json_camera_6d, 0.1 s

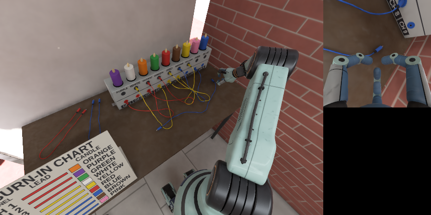R 418 -205 947, -24 2 97, 63 -76 18, 24, tips 0 -20 132, 17 9 133, -17 10 132. Base. Head -28 54. Camera 710, 0 -59 -81
{"arm": {"position": [0.418, -0.205, 0.947], "rotation": [-0.740, -0.650, -0.171, 0.627, -0.759, 0.175], "gripper": 0.024, "thumb": [0.000, -0.020, 0.132], "index": [0.017, 0.009, 0.133], "middle": [-0.017, 0.010, 0.132]}, "base": [0.000, 0.000, 0.000], "head": [-0.487, 0.940]}

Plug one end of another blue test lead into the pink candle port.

{"arm": {"position": [0.419, -0.206, 0.943], "rotation": [-0.731, -0.663, -0.162, 0.641, -0.749, 0.168], "gripper": 0.024, "thumb": [0.000, -0.020, 0.132], "index": [0.016, 0.010, 0.133], "middle": [-0.018, 0.010, 0.132]}, "base": [0.000, 0.000, 0.000], "head": [-0.486, 0.940]}
